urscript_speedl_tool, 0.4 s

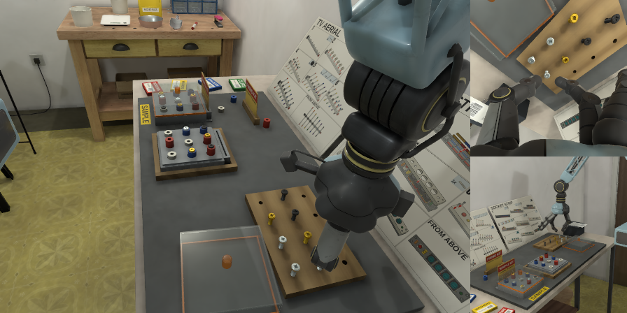R 177 388 284, 2 100 5, 50 -5 87, 24, tips 0 -25 176, 30 124 157, 0 23 178, -30 125 156. Camera 483, 5 61 79, 100 -7 0

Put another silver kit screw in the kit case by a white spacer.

speedl(in_tool([-0.007, -0.002, 0.014, 0.00, 0.00, 0.00]), a=5)
rq_move(214)
set_thumb([0.000, 0.000, 0.000])
set_index([0.000, 0.000, 0.000])
set_middle([0.000, 0.000, 0.000])
set_ring([0.000, 0.000, 0.000])
